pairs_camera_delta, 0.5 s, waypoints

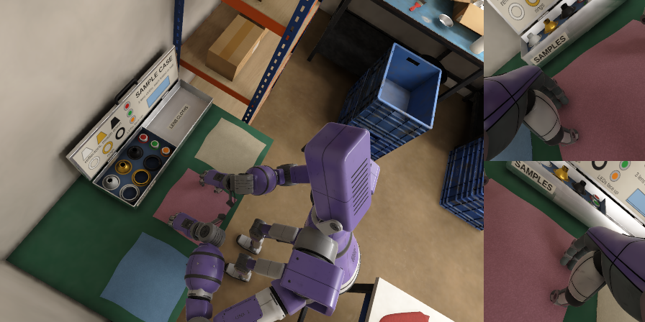R -135 110 1208, -24 38 89, -84 -54 0, 45, tips 15 17 124, 21 77 125, 4 77 126, -12 77 122. L -226 251 1124, -24 38 89, 84 54 0, 45, tips 15 -17 124, 21 -76 125, 4 -77 125, -12 -77 122. Base. Camera 1175, 25 -38 -89

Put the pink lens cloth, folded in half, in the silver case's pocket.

R: position x=-2 y=+4 z=+10 grip=-1 index index_x=+0 index_y=-1 index_z=+0 middle middle_x=+0 middle_y=+0 middle_z=+0 ring ring_x=+0 ring_y=+0 ring_z=+0 | L: position x=-3 y=+4 z=+10 grip=+1 thumb thumb_x=+0 thumb_y=+1 thumb_z=+0 index index_x=+0 index_y=+0 index_z=+0 middle middle_x=-1 middle_y=+0 middle_z=+0 ring ring_x=+0 ring_y=+0 ring_z=+0
